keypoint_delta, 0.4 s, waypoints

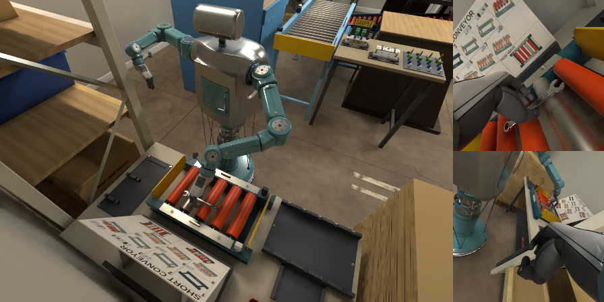R -447 746 1138, 0 100 0, 54 0 -84, 9, tips 17 30 106, 18 64 107, 7 44 75. L -111 843 449, -2 100 -4, 44 4 90, 21, tips 15 -29 125, 21 -65 126, 4 -64 125. Base. Camera 941, 1 76 65, 100 -1 0

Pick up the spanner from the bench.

R500500500503500496498500504t500500500i500500500m500500500 L500502500496499492505500509t500494500i500506500m501505500
